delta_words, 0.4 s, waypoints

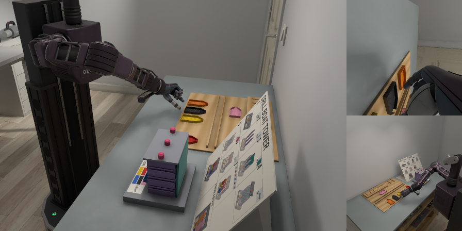R 36 546 1135, 72 67 -17, 23 0 97, 37, tips 13 5 104, 12 74 105, 6 36 62, -8 34 55, -18 33 49. Base. Camera 1419, 1 47 88, 100 -1 0

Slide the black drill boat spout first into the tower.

R right 12 down 8 away 27 tipaway 0 open 1t500500500i500499500m500500500r500500500l500500500 B500500500
